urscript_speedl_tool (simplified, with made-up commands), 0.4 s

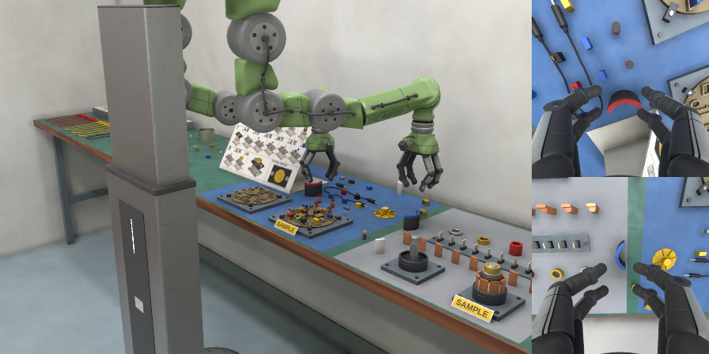R 423 505 1503, 0 100 0, -64 0 77, 36, tips 18 -26 146, 18 26 147, -18 26 147, -18 -26 146. L 169 566 1776, -1 100 0, -97 -1 -26, 54, tips 18 36 147, 18 -34 147, -18 -35 147, -18 33 147. Base. Camera 641, 0 30 95, 100 2 0

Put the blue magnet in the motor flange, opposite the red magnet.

right: speedl(in_tool([0.000, 0.000, 0.000, 0.00, 0.00, 0.00]), a=5)
right: rq_move(183)
right: set_thumb([0.000, 0.000, 0.000])
right: set_index([0.000, 0.000, 0.000])
right: set_middle([0.000, 0.000, 0.000])
right: set_ring([0.000, 0.000, 0.000])
left: speedl(in_tool([0.011, 0.003, -0.019, 0.00, -0.02, 1.30]), a=5)
left: rq_move(193)
left: set_thumb([0.000, -0.021, 0.000])
left: set_index([0.000, 0.015, -0.001])
left: set_middle([0.000, 0.018, -0.001])
left: set_ring([0.000, -0.015, -0.001])
set_base([0.000, 0.000, 0.000])
